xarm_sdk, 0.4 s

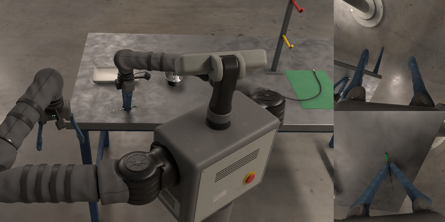R 640 -89 13, 1 0 -100, -97 25 -1, 5. L 430 300 177, 0 0 -100, 35 94 0, 124. Camera -491 585 1090, 60 -48 -64, -60 -80 4
right.set_servo_cartesian([640.1, -88.7, 12.6, -179.3, 0.0, -104.4])
right.set_gripper_position(34)
left.set_servo_cartesian([430.0, 299.9, 177.1, -179.9, 0.0, 159.4])
left.set_gripper_position(850)

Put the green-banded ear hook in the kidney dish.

right.set_servo_cartesian([562.4, -92.3, 10.6, -179.9, -0.1, -67.6])
right.set_gripper_position(55)
left.set_servo_cartesian([429.9, 299.7, 177.2, -180.0, 0.0, 159.4])
